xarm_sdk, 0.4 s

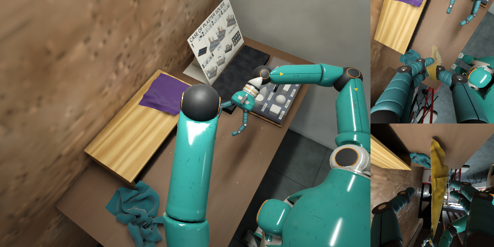R 443 -209 280, 14 86 -49, -99 7 -16, 72, tips 0 -45 145, 12 44 147, -12 44 146. L 446 5 518, 15 -15 -98, -90 -43 -7, 0, tips 0 0 143, 12 -5 147, -12 -4 148. Base. Camera 278 268 1121, 31 -41 -86, -83 -55 -4
right.set_servo_cartesian([442.8, -208.6, 280.0, -162.4, 58.9, -79.0])
right.set_gripper_position(484)
right.move_thumb(0.0, -44.8, 145.4)
right.move_index(11.5, 44.2, 146.9)
right.move_middle(-11.5, 43.9, 146.1)
left.set_servo_cartesian([446.4, 5.4, 518.4, -175.9, -11.3, -65.5])
left.set_gripper_position(0)
left.move_thumb(0.0, 0.2, 143.4)
left.move_index(11.5, -4.6, 147.0)
left.move_middle(-11.5, -4.3, 147.9)
base.move(0.0, 0.0, 0.0)

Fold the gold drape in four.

right.set_servo_cartesian([442.2, -202.7, 270.6, -163.5, 63.8, -79.1])
right.set_gripper_position(483)
right.move_thumb(0.0, -45.2, 145.4)
right.move_index(11.5, 44.3, 146.8)
right.move_middle(-11.5, 44.8, 146.8)
left.set_servo_cartesian([446.8, 4.2, 519.0, -173.3, -10.0, -80.3])
left.move_thumb(0.0, -20.3, 130.6)
left.move_index(11.5, 15.6, 136.2)
left.move_middle(-11.5, 18.0, 135.8)
base.move(0.0, -0.1, 0.0)
